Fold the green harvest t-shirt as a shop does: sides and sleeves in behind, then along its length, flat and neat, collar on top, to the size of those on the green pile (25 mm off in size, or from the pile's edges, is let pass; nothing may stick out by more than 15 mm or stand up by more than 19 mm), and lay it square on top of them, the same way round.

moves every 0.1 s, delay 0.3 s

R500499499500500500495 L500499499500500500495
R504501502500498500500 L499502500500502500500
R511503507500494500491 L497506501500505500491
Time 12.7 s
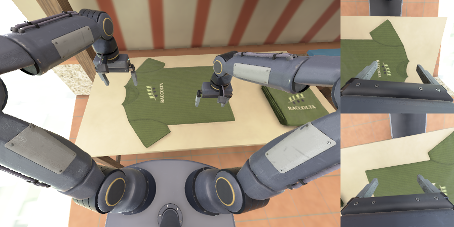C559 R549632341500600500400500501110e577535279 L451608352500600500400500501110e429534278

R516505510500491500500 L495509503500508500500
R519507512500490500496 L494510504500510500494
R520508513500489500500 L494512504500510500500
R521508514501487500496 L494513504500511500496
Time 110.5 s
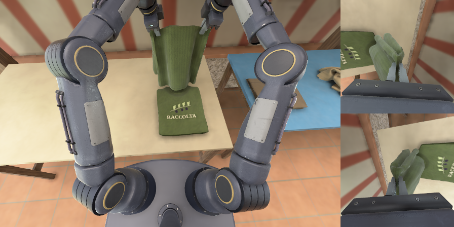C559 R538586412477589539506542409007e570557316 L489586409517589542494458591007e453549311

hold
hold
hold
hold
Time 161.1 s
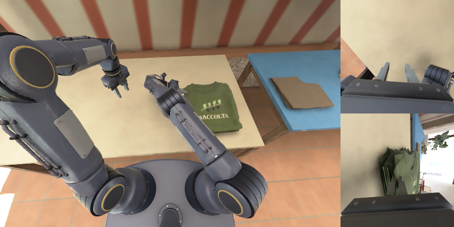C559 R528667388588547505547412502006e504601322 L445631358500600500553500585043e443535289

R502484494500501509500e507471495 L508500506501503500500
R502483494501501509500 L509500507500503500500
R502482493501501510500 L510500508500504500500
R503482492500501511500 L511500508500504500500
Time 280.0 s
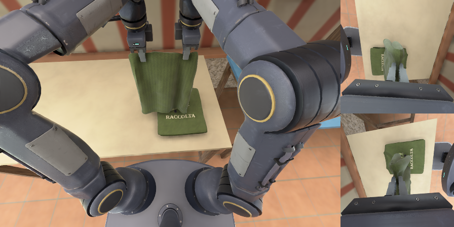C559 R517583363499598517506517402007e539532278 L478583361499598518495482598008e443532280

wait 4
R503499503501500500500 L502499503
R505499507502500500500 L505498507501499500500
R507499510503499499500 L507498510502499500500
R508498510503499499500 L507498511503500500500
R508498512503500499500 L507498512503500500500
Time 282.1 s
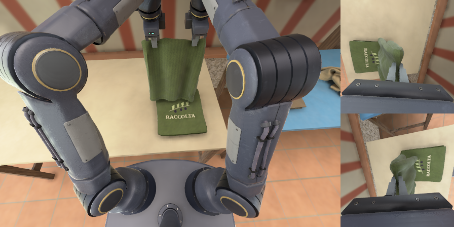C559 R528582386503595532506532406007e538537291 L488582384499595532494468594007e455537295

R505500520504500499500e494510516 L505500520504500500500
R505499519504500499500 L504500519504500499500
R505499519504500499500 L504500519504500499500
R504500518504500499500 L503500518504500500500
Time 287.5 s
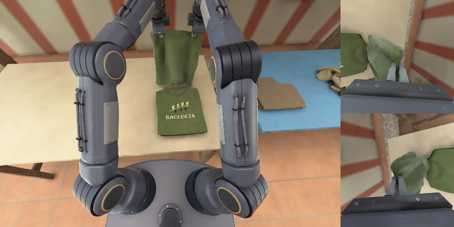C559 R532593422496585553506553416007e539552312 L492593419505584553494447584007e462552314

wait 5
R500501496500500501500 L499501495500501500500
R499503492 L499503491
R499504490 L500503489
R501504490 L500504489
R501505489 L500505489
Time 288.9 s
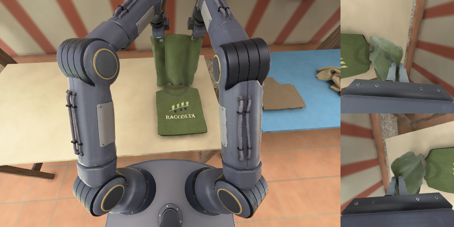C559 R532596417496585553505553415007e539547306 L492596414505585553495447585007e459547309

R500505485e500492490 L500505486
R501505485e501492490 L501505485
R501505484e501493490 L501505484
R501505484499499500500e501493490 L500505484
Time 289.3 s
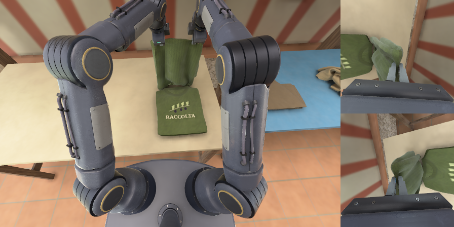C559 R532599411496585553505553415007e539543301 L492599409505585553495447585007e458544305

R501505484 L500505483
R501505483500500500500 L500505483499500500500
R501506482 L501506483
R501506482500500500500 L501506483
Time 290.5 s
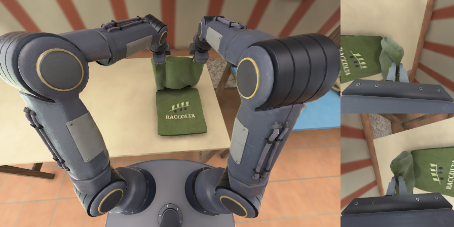C559 R533609391495586551505551414007e542534286 L493609388505585552495449586007e453536291

R501512483 L501512484
R501513483499500499500 L501512484
R501513483 L501513483499500500500
R501513484499500500500 L501513483
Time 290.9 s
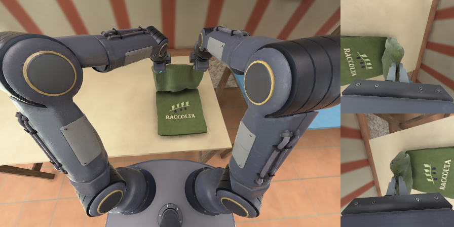C559 R533614385495586550505550414007e543533283 L493614382505586551495449586007e453535289

R501514484e499499495 L501514483
R501514484e498499495 L501514484499500500500
R501514483e499499496 L500514484
R501514483499500500500 L500514484499499500500
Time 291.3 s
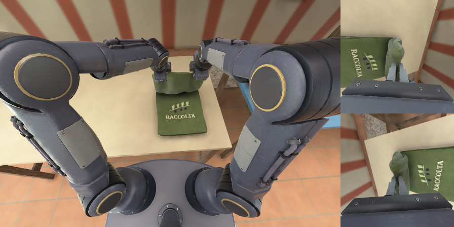C559 R534620378496587549505549413007e544532280 L494620375505586550495450587007e453533287

R501513484 L501513484
R501507491 L500508490
R500502496
hold
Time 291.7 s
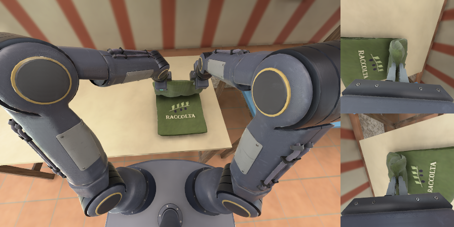C559 R534627370496588548505548412007e544531277 L494627368505587549494452587007e455533285

L500499499
hold
hold
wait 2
R501506493 L501505493499500501500e507500498
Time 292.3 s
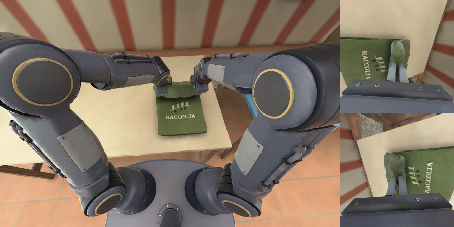C559 R534628369496588548505548412007e544531277 L494629366505587548494452587007e455533285

R502512487500500499500 L502511486
R503514483499500499500 L502514483
R501513483 L501514483
R501512484 L501513484499500501500
R501513484499499500500 L501512484
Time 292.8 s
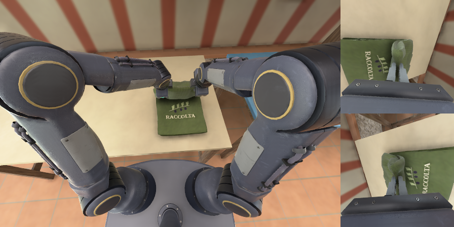C559 R535632365496588547506548412007e543531277 L495632363504588548495453588007e457532284

R502513484 L501512484499499500500
R502513484 L501513483
R501512484 L500512484
R500512484499500500500 L500512485
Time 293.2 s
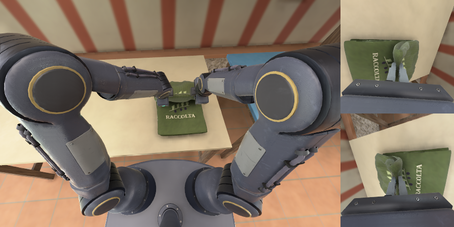C559 R535639358496589546506546412007e544531276 L496639355503589546495454589007e461532282

R501512484 L500512484499500501500
R501512485 L501512484
R501511485 L501512485
R501511485499500499500 L501511485499499500500
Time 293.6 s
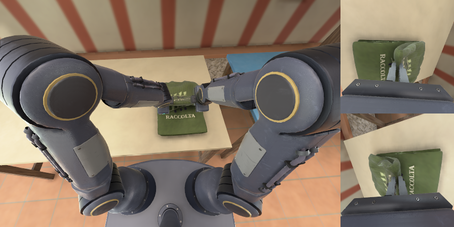C559 R536644352496589545506545411007e544531276 L496644349503589546494454589007e465532280

R501511485 L500511485
R501511486 L500511486499500501500
R501511486 L501511486
R501511486499500500500 L501510487
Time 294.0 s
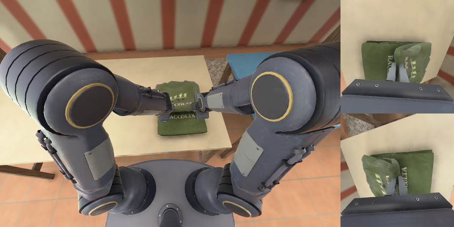C559 R536650345497590544507544411007e542531277 L496650342502590545494456589007e472533278

R501510487 L500510487
R501509487 L500510487499499501500
R501509487 L500509487
R501509488 L500509488
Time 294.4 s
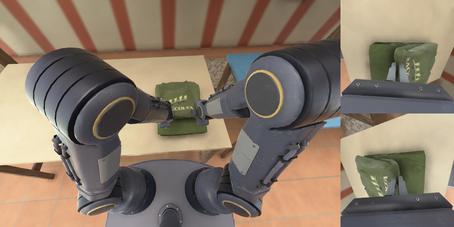C559 R536654340497590544506544410007e541532279 L497654338501590544495456590007e477534276

R501509489499500500500 L500509488
R501508489 L500509488
R501508489 L501508489499500501500
R500508490 L500507490
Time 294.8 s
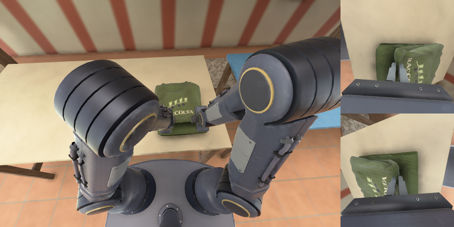C559 R537659335497590543506543410007e540533282 L497659332500590543494457590007e487537272

R500507490499500499500 L500507491
R500506491 L500506491
R501506491 L500506491
R501506492 L500506492
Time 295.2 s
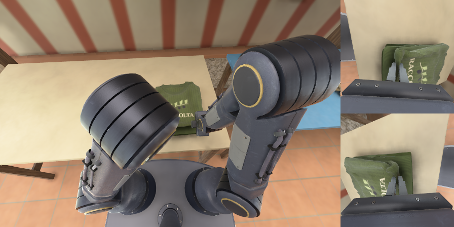C559 R537663331497591542506543410007e538534285 L497663328499591542495458590007e492539269

L500503495500499500500
hold
R500499498
hold
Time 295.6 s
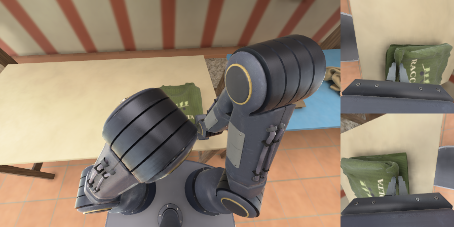C559 R537665328497591542506542410007e537535287 L497665325499591542495458590007e496541267

hold
hold
hold
R500500498500501500500 L499500498499500501500
R500500496 L500500498499500502500
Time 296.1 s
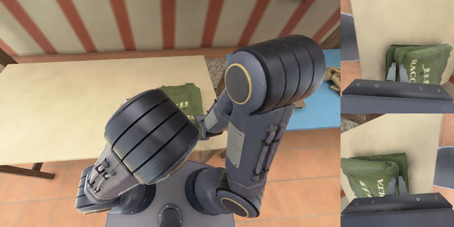C559 R538665328497591542506542410007e537535287 L497665325499591542494458590007e497541267

R500500495500501500500 L500500498
R500500496500501500511 L500500497500501500510
R500499497 L500500498500501500500
R500499498
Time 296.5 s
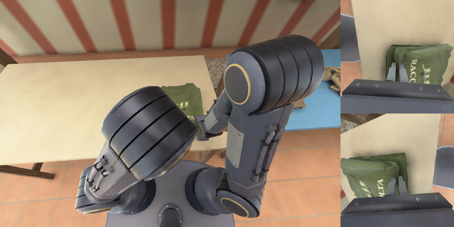C559 R538665327497591542505542410007e537535287 L498665325497591542495458591007e496541268

hold
hold
hold
R500499499500500500508 L499499498500500500508
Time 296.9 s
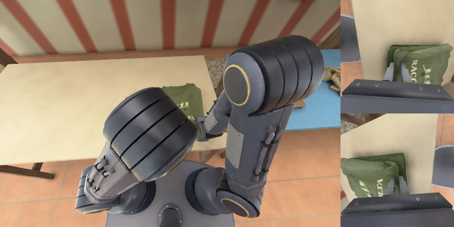C559 R538665327498591542505542410017e536535286 L498665325498591542496458591018e497541267

R500499498499500500500 L500498497
R500498496499500500508 L500497496499500500508
R499496496499500500500 L500497496
R499496496499500500508 L500497496499500500508
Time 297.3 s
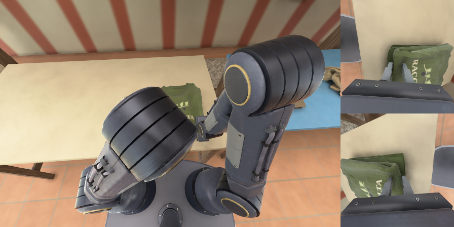C559 R538665326498591541505541409026e537535286 L498665324498591541496458591026e496541267

R500496496499500500500 L500496495498500500500
R500496495498500500508 L499495496498500500508
R500494495497500499500 L500494496497500500500
R500491496496500499500 L500492495496500500500
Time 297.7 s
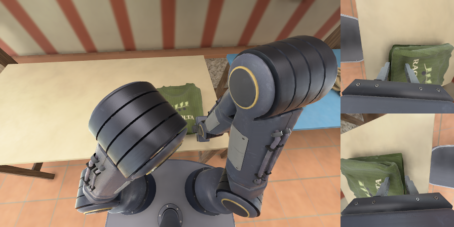C559 R538664325498592540505540409042e538534284 L498664323497592539496461592042e492538269

R500487497494500500500 L499488496495500499500
R502483497493500500500 L498484497493500499500
R504479500492500499500 L495479500492499500500
R505475503492500499500e510494477 L493474502491499500500
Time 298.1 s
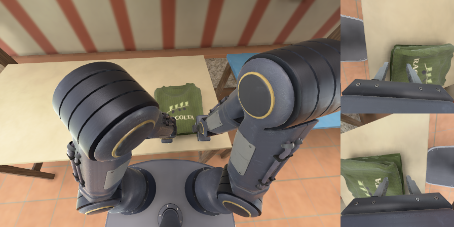C559 R538660323498594534505534406050e541531277 L498660321498594534496466594050e480534274

R507473508491500499500e511496483 L491472506491500499500
R509472513491499499500e512498491 L489471511491500499500
R511471518491500499500e510499499 L488471517491499499500
R511471521491500500500e505500507 L487472520491500500500
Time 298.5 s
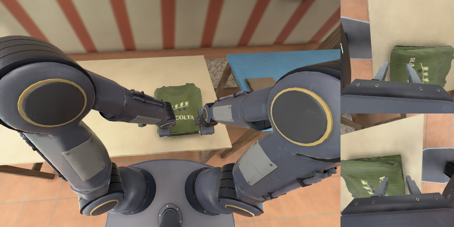C559 R540652324499597524505524403050e545529269 L496651322498597523495477597050e464531279

R511474524492500500500e499502514 L486475523492500500500
R511477526493500499500e495504519 L486477525493500500500
R510482527493500499500e492506524 L486481526493500500500
R509488524494500499500 L488488523494500500500
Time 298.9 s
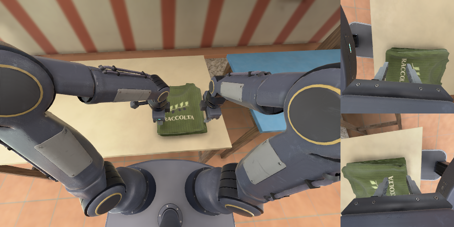C559 R545639333499599510506510401050e550529268 L490639330499600509494490599050e449531280

R506493515496500500500 L492494514496500500500
L497498504
hold
hold
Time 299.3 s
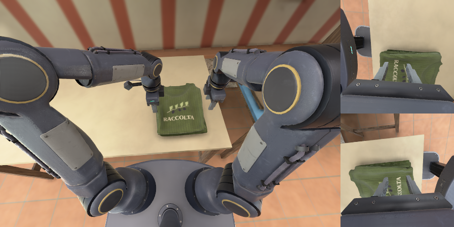C559 R549632344500600500506500400050e547531277 L485632341499600500494500600050e446533285

R500500500
hold
hold
L501500500
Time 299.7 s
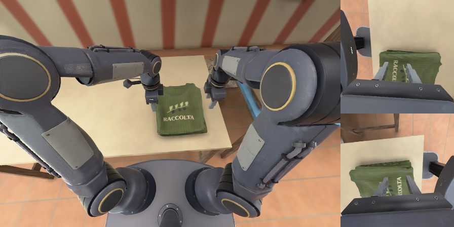C559 R549632345500600500506500400050e547531279 L484632341499600499494501600050e446533286

hold
hold
hold
R504499501 L495499500
R508499504 L490499502
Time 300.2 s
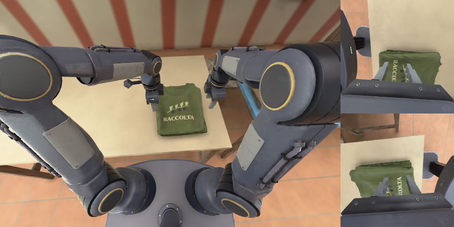C559 R549632345500600500506500400050e546531279 L485632341499600499494501600050e447533286

R512499506 L487500504
R514499507 L485499505501500499500
R516499508 L483499506
R516499509 L481499506
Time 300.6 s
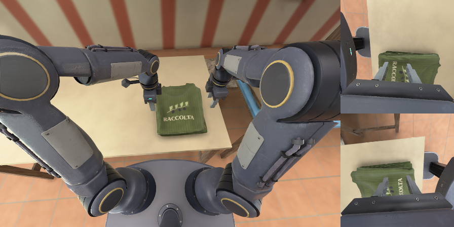C559 R552632346500600500506500400050e547531280 L482632342499600499494501600050e446533286

R516500509 L482499506500499500500
R515499508501500499500 L484499505
R512499506 L487499504
R510499505 L489499503
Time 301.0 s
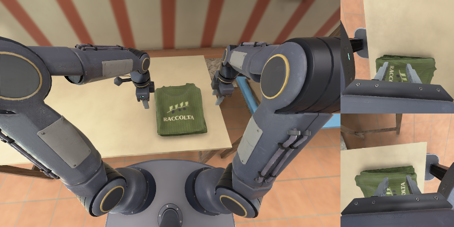C559 R559632351500600499506500400050e549533284 L473632346500600500494500600050e442534286

hold
L498499500
R500499499
hold
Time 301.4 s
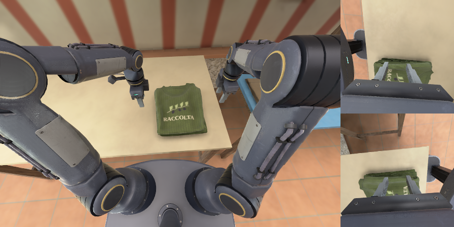C559 R564632353500600500506500400050e551534286 L469632347500600500494500600050e440534286

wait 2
R496502496500500500530e495501500 L505502497501500500530
R491505493e493500499 L510506494
R489508490 L513508492
R488509490 L515509492
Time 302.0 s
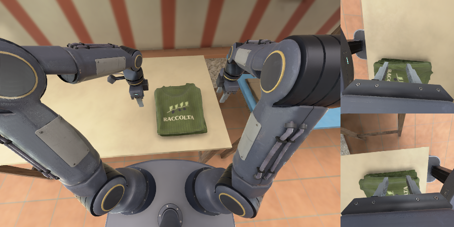C559 R564632353500600500506500400050e550534286 L469632347500600500493500600050e440534285

R487511490 L516511491
R487513489 L516513491
R486514489 L515514491
R485516489 L516516492
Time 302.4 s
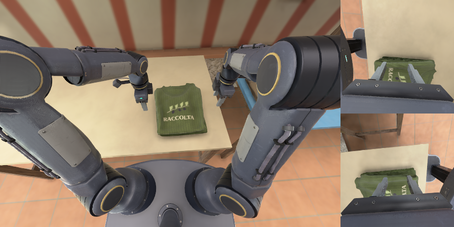C559 R559635350500600500506500400061e548533285 L474635345500600501494499600066e442534287

R486517490 L515517492
R486518490 L515519492
R486519491 L514519493
R487520492e488506509 L513520493
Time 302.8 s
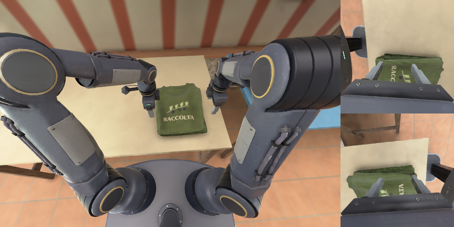C559 R552643345500600500506500400080e545534286 L482643341500600501494499600080e448535291

R491520494e489507512 L509520495
R495520496500500501500e493507513 L505520497500501500500
R498519498e497508514 L502519498
R499518499 L500518499500500500500
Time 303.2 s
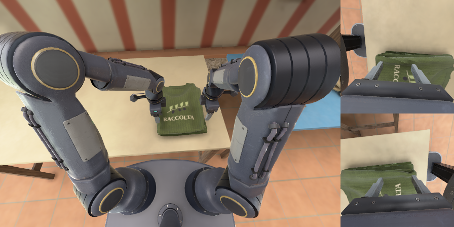C559 R547652342501600500506500400080e540536289 L488652338500600501494500600080e454538296

R500516499 L499516499
R500513499 L499513499
R500507499 L500507499
hold
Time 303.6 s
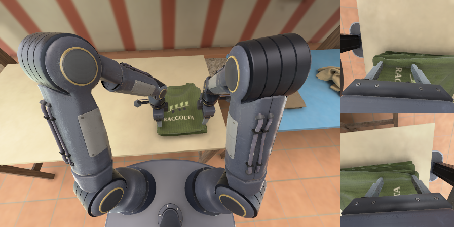C559 R546659341500600500506500400080e539538294 L489659338500600500494500600080e457540299

hold
hold
hold
hold
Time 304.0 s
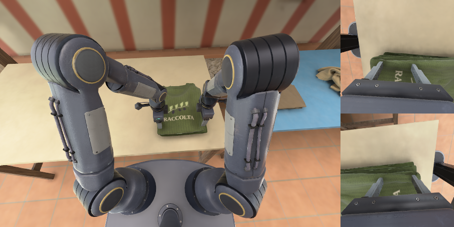C559 R546663341500600500506500400080e539540297 L489663338500600500494500600080e458541302

hold
R500500499 L500501499
R500501499
R500502499 L499502499
R500502499
R500502499 L500502499
R500501499
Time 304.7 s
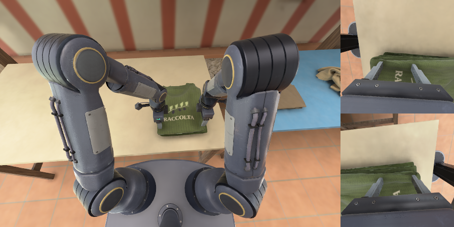C559 R546664341500600500506500400080e539540297 L489664338500600500494500600080e459542302

R500501499 L500501499
R500501499 L500501500
R500502499 L500501499
L500501499
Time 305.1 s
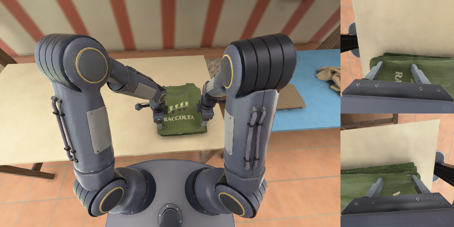C559 R546664341500600500506500400080e539541298 L489664338500600500494500600080e459542302

R500501499 L500502499
R500502499
L500501499
R499501499 L500501499
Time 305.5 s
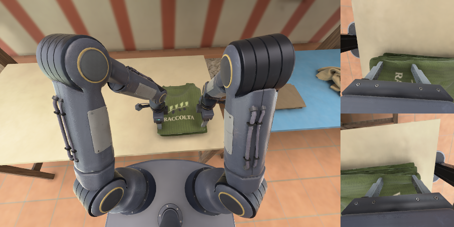C559 R546665341500600500506500400080e539541298 L489665338500600500494500600080e459543303

R499501499 L500502499
R500502499 L500502499
hold
R500501499 L500501499
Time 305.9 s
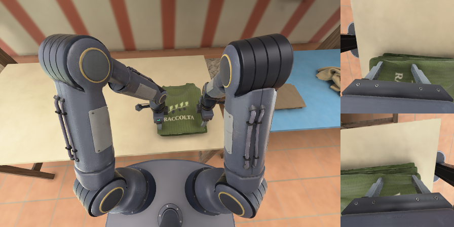C559 R546666341500600500506500400080e539542299 L489666338500600500494500600080e460543304

R500501499
R500501499
L500500499
hold
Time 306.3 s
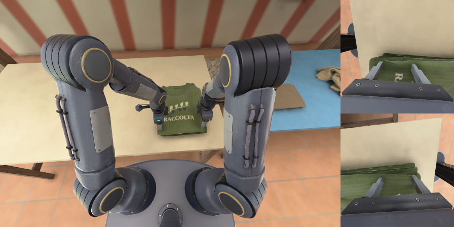C559 R546667341500600500506500400080e539542300 L489667338500600500494500600080e460543304

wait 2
R500500499
R500501499 L500501499
hold
R500501500
R500501500 L500501500
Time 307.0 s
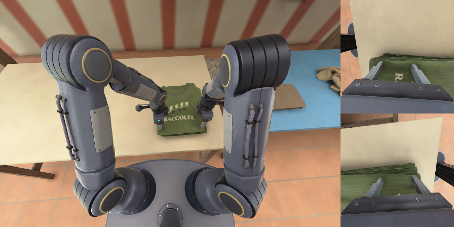C559 R546667341500600500506500400080e539542300 L489667338500600500494500600080e460543304

R500501499
R500501499 L500501499
R500502499
L500501499
